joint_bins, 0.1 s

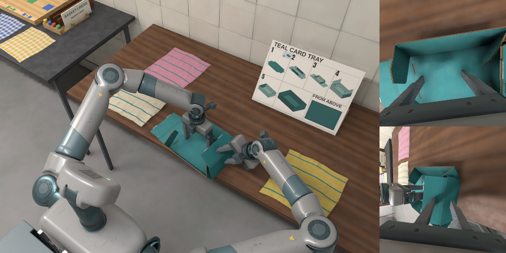R joints 100 47 -99 106 -64 51 -122, 611 -96 76, 8 64 -76, -10 -75 -65, 48. L joints 115 14 -125 89 117 -64 54, 637 52 15, 1 0 -100, -13 -99 0, 119. Torso joints 507. Base. Camera -120 -497 1257, 51 39 -77, 58 -82 -4

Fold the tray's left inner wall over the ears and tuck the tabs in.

115 136 137 128 139 122 110 96 128 128 128 128 128 128 128 238 128 128 128 128
